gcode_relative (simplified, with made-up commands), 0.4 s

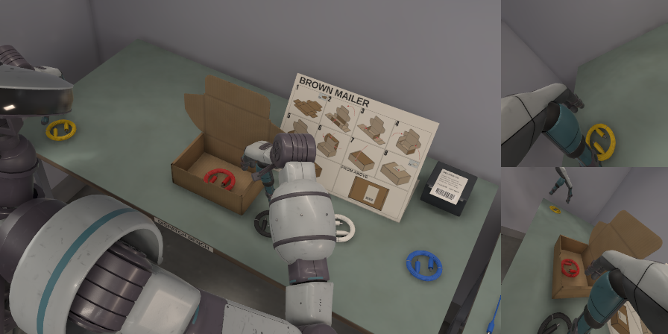R 663 -135 932, 7 0 -100, 49 87 3, 118, tips 21 -11 153, 30 127 154, 6 127 154. L 601 559 916, -1 0 -100, -94 -34 0, 118, tips 22 11 153, 30 -127 154, 6 -127 155. Base. Camera -244 -621 2053, 60 34 -72, 53 -85 3

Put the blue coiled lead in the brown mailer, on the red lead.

T1 G91 G1 X10.6 Y-96.1 Z-0.6 A0.3 B0.7 C-6.1 S117.3
T2 G91 G1 X0.0 Y0.0 Z0.0 A0.0 B0.0 C0.0 S118.4
